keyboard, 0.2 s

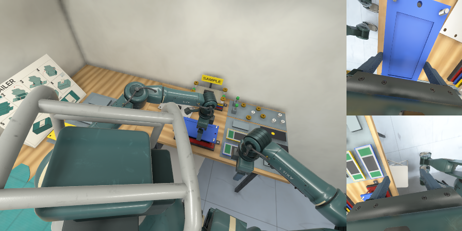R 271 657 274, 2 100 1, -31 1 -95, 80. L 161 726 505, 0 100 1, 32 -1 95, 108. Base. Camera 1654, 2 77 63, 100 -2 0

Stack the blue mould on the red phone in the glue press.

L> f1 x9
